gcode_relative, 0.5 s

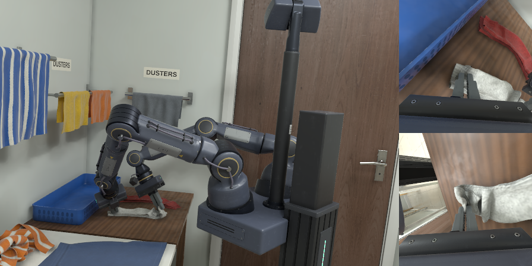R 410 148 36, -50 -24 -83, 74 38 -55, 4. L 524 291 22, 42 -48 -77, -35 -87 35, 6. Base. Camera -678 1130 552, 67 -73 -13, -73 -68 8

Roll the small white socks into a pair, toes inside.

T1 G91 G1 X2.0 Y0.5 Z-0.3 A-0.8 B0.9 C0.0 S20.5
T2 G91 G1 X0.0 Y0.0 Z0.0 A0.0 B0.0 C0.0 S8.2
